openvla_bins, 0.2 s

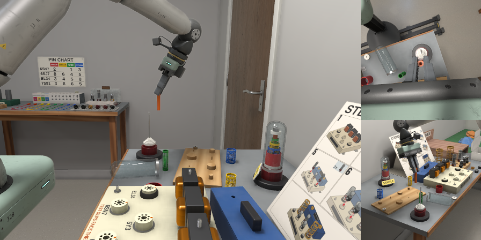R -76 -101 833, -47 83 28, 21 -21 96, 10. Camera 1125, 2 -98 -21

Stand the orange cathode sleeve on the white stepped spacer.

108 122 131 129 118 125 18
